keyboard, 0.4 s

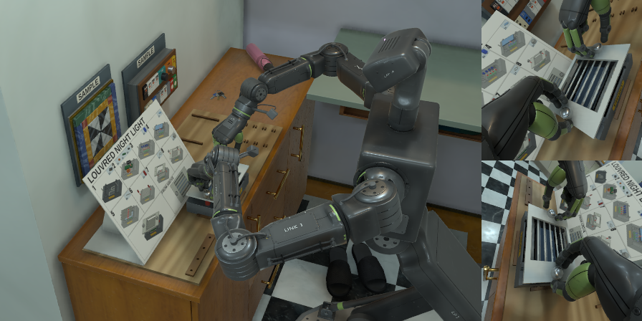R -21 1083 1433, -3 100 -3, -74 -4 -67, 29, tips 15 25 124, 24 69 125, 6 69 125, -10 39 65, -21 39 59. L -77 1081 1278, -3 100 3, 54 4 -84, 29, tips 15 -25 124, 24 -69 125, 6 -69 125, -10 -40 64, -21 -39 59. Base. Camera 1181, 1 61 80, 100 -2 0

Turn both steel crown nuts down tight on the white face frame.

R> w1 q39 x2 thumb 0 2 0 index 0 -3 0 middle 0 -2 0 L> w1 q39 x2 thumb 0 -3 0 index 0 2 0 middle 0 1 0 ring 0 0 1
